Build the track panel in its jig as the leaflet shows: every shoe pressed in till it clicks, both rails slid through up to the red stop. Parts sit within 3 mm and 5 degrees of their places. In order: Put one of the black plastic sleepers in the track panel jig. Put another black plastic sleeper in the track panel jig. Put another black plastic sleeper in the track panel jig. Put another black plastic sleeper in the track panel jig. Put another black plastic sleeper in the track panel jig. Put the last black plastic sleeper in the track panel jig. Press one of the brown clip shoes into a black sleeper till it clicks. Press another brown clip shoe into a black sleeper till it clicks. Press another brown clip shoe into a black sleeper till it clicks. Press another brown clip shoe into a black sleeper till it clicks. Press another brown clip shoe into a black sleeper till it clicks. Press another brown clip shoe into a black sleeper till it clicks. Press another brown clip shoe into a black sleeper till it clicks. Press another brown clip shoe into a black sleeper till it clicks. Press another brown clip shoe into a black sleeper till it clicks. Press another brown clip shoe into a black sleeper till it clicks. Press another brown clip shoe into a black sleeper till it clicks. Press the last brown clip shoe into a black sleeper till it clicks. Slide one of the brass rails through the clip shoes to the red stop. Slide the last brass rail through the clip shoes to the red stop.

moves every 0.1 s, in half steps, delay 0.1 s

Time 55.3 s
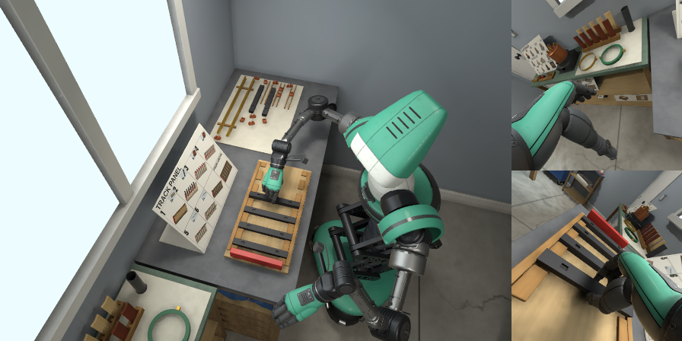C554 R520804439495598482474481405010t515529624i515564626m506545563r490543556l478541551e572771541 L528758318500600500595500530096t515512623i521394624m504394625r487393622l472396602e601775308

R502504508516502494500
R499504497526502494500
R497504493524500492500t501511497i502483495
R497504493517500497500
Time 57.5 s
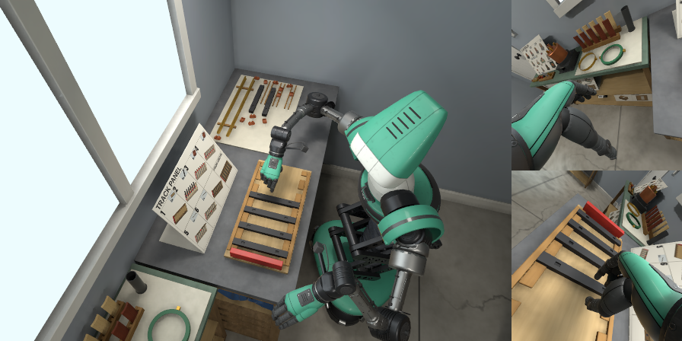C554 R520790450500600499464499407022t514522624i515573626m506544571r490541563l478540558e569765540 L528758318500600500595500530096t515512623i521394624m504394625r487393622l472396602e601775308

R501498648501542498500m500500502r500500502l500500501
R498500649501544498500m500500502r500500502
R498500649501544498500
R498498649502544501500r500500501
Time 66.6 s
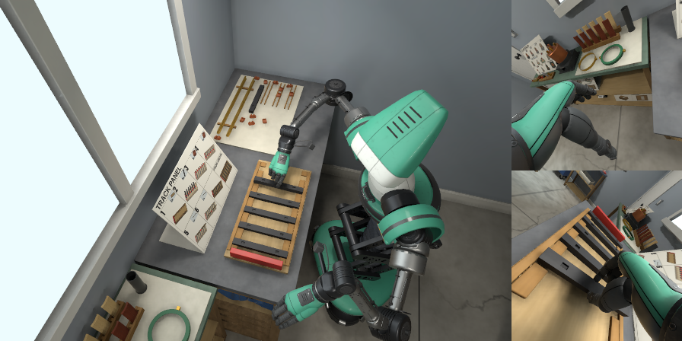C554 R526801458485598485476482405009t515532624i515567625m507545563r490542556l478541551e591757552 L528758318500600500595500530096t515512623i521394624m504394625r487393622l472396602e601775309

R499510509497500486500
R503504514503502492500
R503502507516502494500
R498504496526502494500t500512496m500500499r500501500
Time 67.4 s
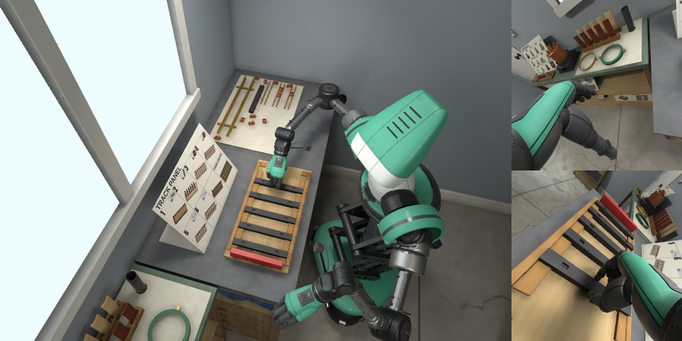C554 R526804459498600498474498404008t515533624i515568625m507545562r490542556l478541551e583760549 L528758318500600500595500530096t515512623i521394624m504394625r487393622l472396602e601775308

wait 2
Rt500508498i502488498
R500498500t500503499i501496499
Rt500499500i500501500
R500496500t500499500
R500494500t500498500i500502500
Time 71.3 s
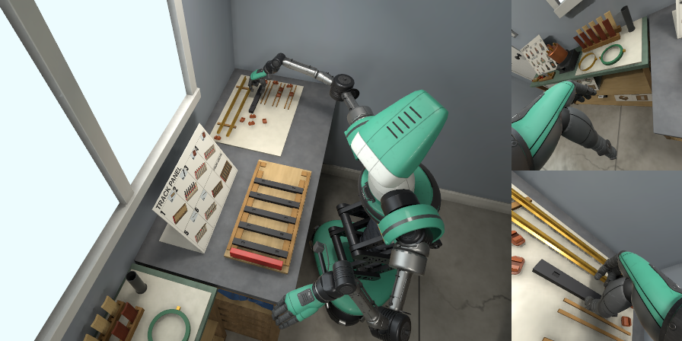C554 R503796602501600501404501529021t515522624i515573625m507544574r490540566l479539559e598752554 L528758318500600500595500530096t515512623i521394624m504394625r487393622l472396602e601775309

hold
R500514500t500502500i500497500
R500528500i501497500
R501538498t500507499i501492499m500500499r500500499l500500499
R500536500t500499500i500499500m499500501r500500501l500500501
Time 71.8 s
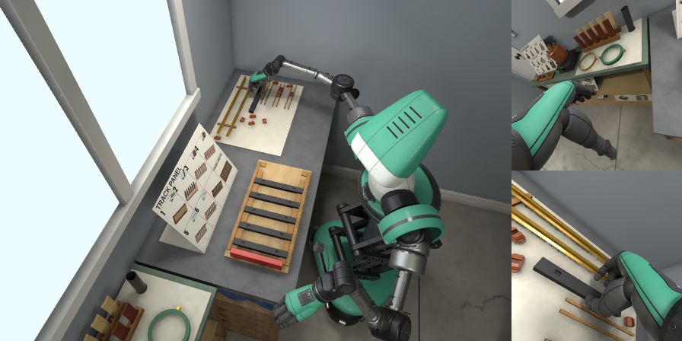C554 R503800602501600501404501529018t515524624i515570625m507544574r490540566l479539559e598752554 L528758318500600500595500530096t515512623i521394624m504394625r487393622l472396602e601775309

R500532500t500504499i500495499m499500500r500500499l501500500
R500528500t500499501i500501501m500500501r500500501l501500501
R500520500t500503500i500496499r500500499
R500512500t501507499i501492498m500500497r500500498l500500498
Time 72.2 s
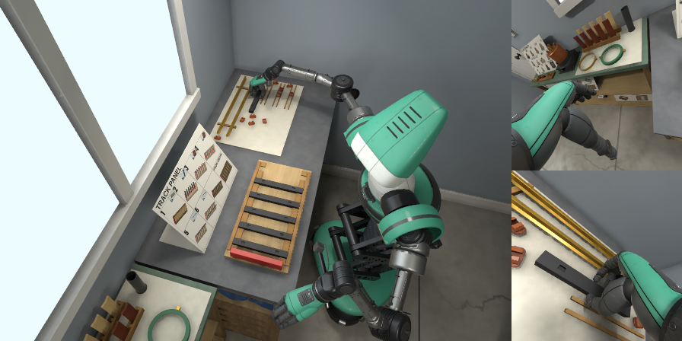C554 R503806602501600501404501529014t515526624i516567625m506543574r490540566l479539559e598753554 L528758318500600500595500530096t515512623i521394624m504394625r487393622l472396602e601775309

Rt500499500i500501500m500500501r500500501l499500500
Ri499504501m500500501r500500501l500500501
Rt499497501i499505501l500500501
Ri499502500
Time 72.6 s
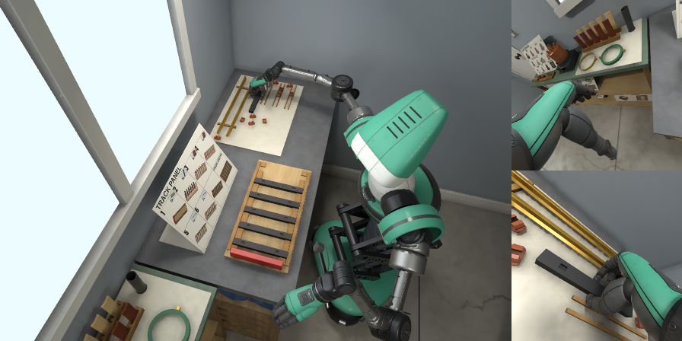C554 R503807602501600501404501529015t515526624i515568625m506543574r490540566l478539560e598753554 L528758318500600500595500530096t515512623i521394624m504394625r487393622l472396602e601775309

hold
Rt500501500i500499500
Rt500506500i500495500
hold
Rt500505500i500495500
Rt500503499
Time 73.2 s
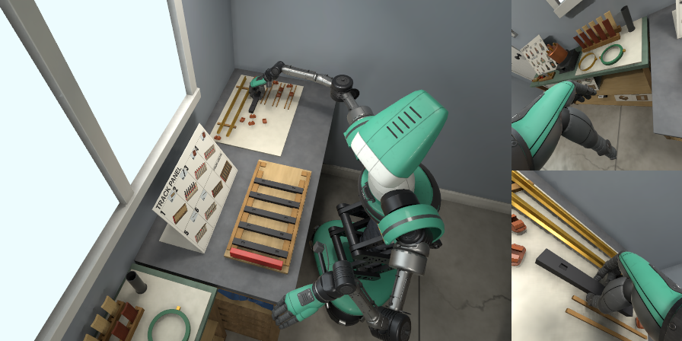C554 R503807602501600501404501529011t515529625i515566626m506543574r490540566l478539559e598753554 L528758318500600500595500530096t515512623i521394624m504394625r487393622l472396602e601775309

Rt501508497i502491497m500500498r500500498l501500498
Rt501514495i502486495m500500497r500500497
Rm500500497r500500497l501500497
Rt501515496i502487496m500500497r500500497
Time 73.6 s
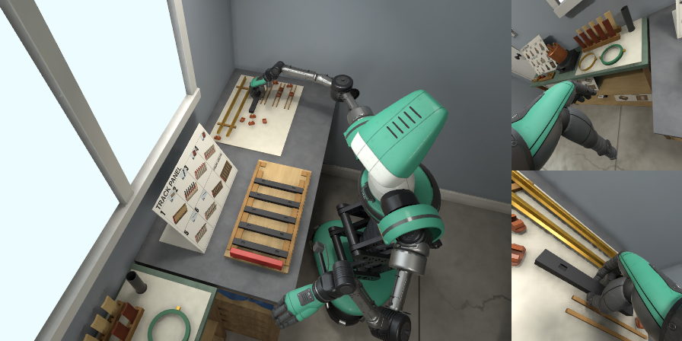C554 R503807602501600501404501529009t515530624i515565625m507544572r490540564l479539558e598753554 L528758318500600500595500530096t515512623i521394624m504394625r487393622l472396602e601775309

Rt501514496m500500497r500500497l501500498
R501494498m500500497r500500497l500500498
R500488500m500500497r500500497l500500498
R500482500
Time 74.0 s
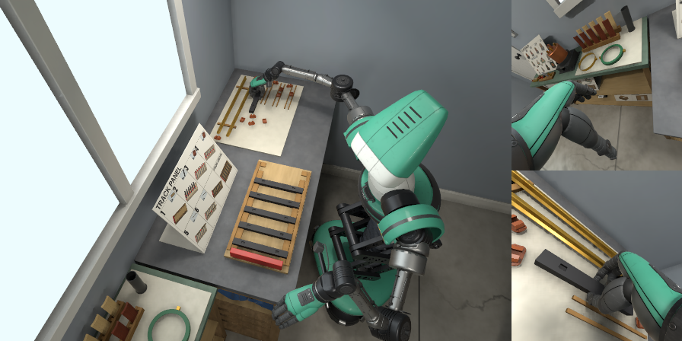C554 R503807602501600501404501529009t515530624i516565625m507544568r490540560l479539555e598753554 L528758318500600500595500530096t515512623i521394624m504394625r487393622l472396602e601775309

R500478500m500500497r500501497l500501498
R500476500
R502482501m500500497l500501498
hold
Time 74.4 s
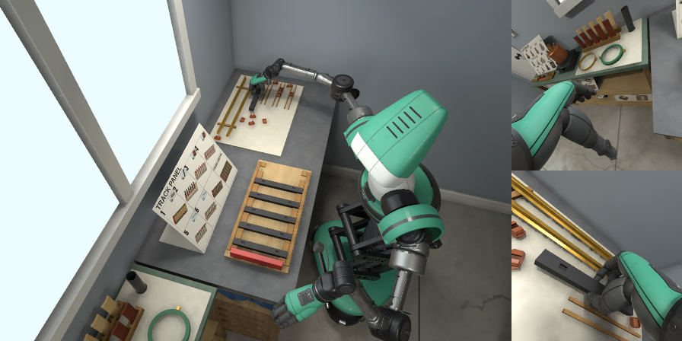C554 R503803602501600501404500529009t515530624i516565625m507544565r490541557l479540553e598753554 L528758318500600500595500530096t515512623i521394624m504394625r487393622l472396602e601775309

Rm500501498r499501499l500501499
hold
hold
R502478494t502514496r500502499
R503454485500498500500
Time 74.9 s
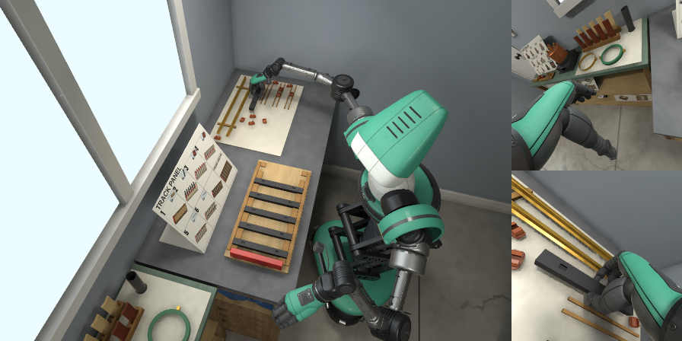C554 R503802602501600501404501529010t515530624i515565625m507545563r490542556l478541551e598753554 L528758318500600500595500530096t515512623i521394624m504394625r487393622l472396602e601775309

R509434465500492500500
R514432440501484503500e540482508
R523452406502470504500e563478507
R527480378502456504500
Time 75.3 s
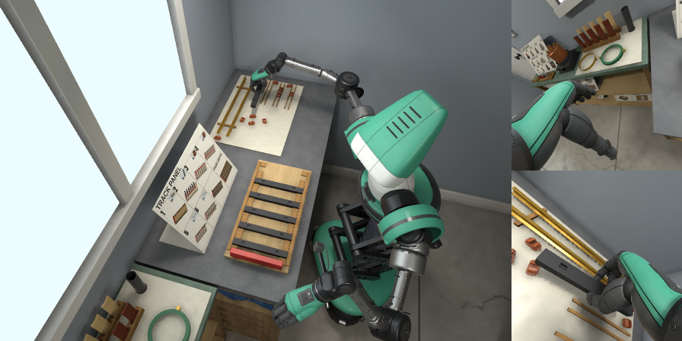C554 R504790594499600501402499521010t515530624i515565625m507545563r490543556l478541551e603750555 L528758318500600500595500530096t515512623i521394624m504394625r487393622l472396602e601775309

R532498364501448506500
R531502362501448506500
R532500364500448507500
R531500362498446506500
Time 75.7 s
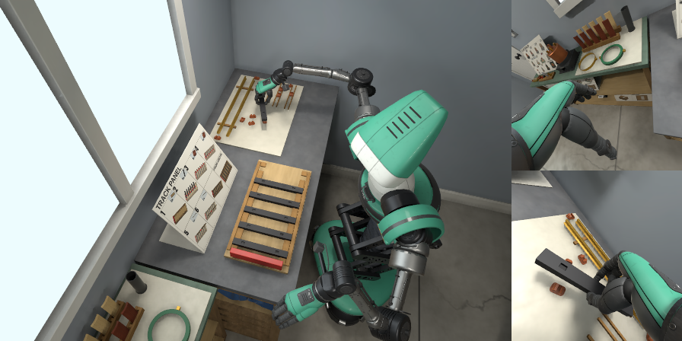C554 R510789567495600503401495487010t515530624i515565625m507545563r490543556l478541551e617745555 L528758318500600500595500530096t515512623i521394624m504394625r487393622l472396602e601775309

R530500363498446506500
R531502362497448505500e520510499
R532500364497448505500
R532500364497448505500
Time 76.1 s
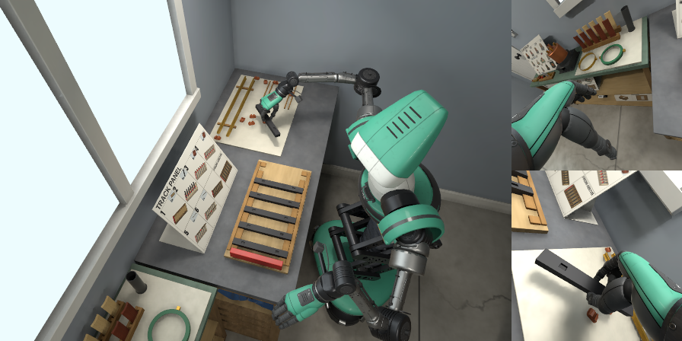C554 R516789540490600500412491453010t515530624i515565625m507545563r490543556l478541551e624745555 L528758318500600500595500530096t515512623i521394624m504394625r487393622l472396602e601775309

R530500363497446505500
R529500362497446505500
R530500363495448507500
R530500363494448505500
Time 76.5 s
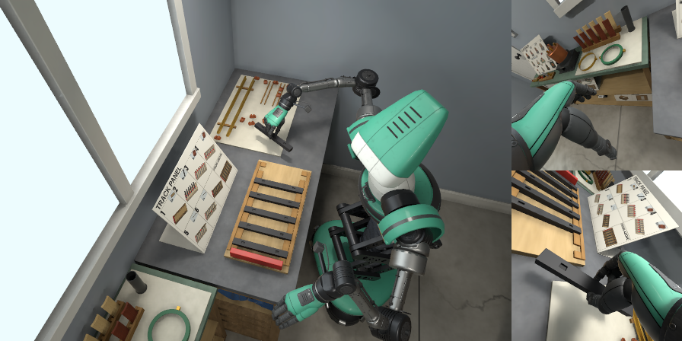C554 R522789512487599495435488425010t515530624i515565625m507545563r490543556l478541551e623746555 L528758318500600500595500530096t515512623i521394624m504394625r487393622l472396602e601775309

R530500363494448505500
R528504367495450504500
R524520386496460502500
R518536413496472502500
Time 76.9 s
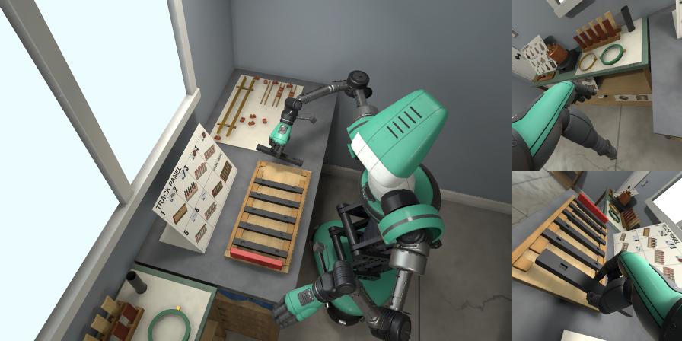C554 R528790485487598487465483408010t515530624i515565625m507545563r490543556l478541551e614749556 L528758318500600500595500530096t515512623i521394624m504394625r487393622l472396602e601775309

R513542446497486501500
R507534471
R505518489
R501506498
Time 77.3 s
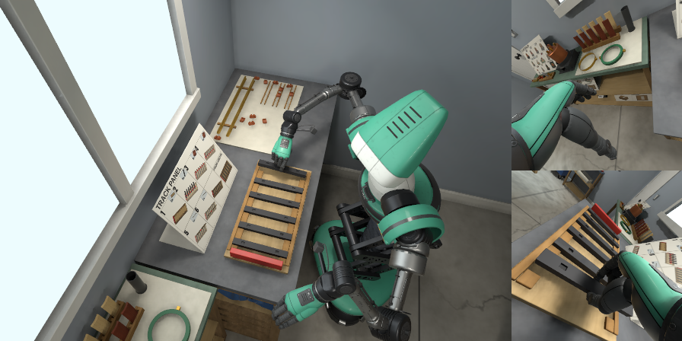C554 R530797475488598485473482405010t515530624i515565625m507545563r490543556l478541551e606751556 L528758318500600500595500530096t515512623i521394624m504394625r487393622l472396602e601775309

hold
hold
R500498500
R500504500
R498516499499498502500
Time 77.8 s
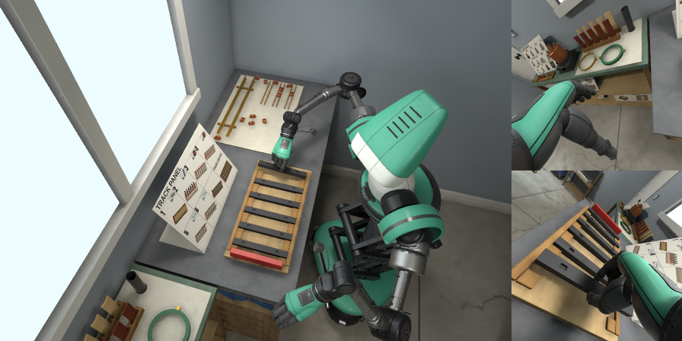C554 R530798475488598485473482405010t515530624i515565625m507545563r490543556l478541551e606751556 L528758318500600500595500530096t515512623i521394624m504394625r487393622l472396602e601775309

R497522501
R499520502500498500500
R504512501
R508506498
